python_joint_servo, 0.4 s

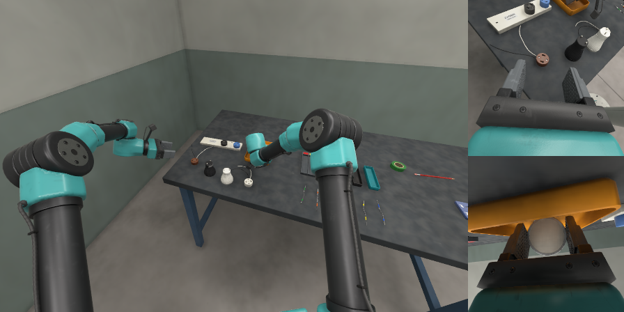R joints 0 51 96 -104 33 115, 810 -246 883, 57 -28 -77, 45 90 1, 59. L joints 7 51 65 53 62 72, 776 201 971, 28 -87 -41, -95 -31 0, 62. Camera 54 -11 1511, 76 -10 -64, -13 -99 0
right.servo_j([-0.005, 0.888, 1.678, -1.823, 0.579, 2.000])
right.gripper.move(0.059)
left.servo_j([0.126, 0.882, 1.138, 0.923, 1.081, 1.256])
left.gripper.move(0.062)

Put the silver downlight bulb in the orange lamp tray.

right.servo_j([-0.003, 0.892, 1.679, -1.834, 0.579, 2.009])
right.gripper.move(0.078)
